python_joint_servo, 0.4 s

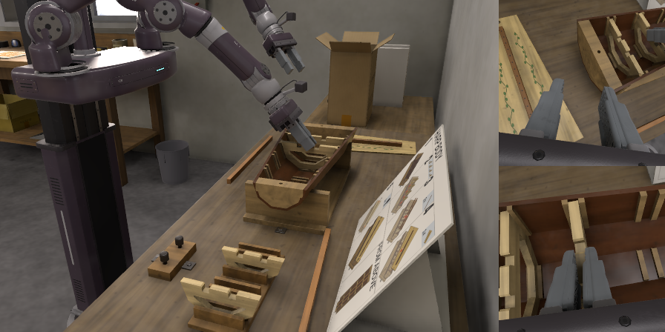R joints -34 48 60 26 -68 20 -90, 602 87 124, 65 6 -76, 8 -100 0, 10. L joints 43 12 47 93 83 42 40, 461 355 268, 65 -31 -69, -43 -90 0, 40. Torso joints 836. Base. Camera 920 -926 516, -40 82 -40, 90 43 -2
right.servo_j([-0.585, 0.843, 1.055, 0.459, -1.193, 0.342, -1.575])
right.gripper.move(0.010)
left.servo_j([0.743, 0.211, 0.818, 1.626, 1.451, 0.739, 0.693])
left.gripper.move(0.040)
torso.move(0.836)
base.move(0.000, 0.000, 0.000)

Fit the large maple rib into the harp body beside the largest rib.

right.servo_j([-0.587, 0.876, 1.044, 0.441, -1.202, 0.350, -1.570])
right.gripper.move(0.030)
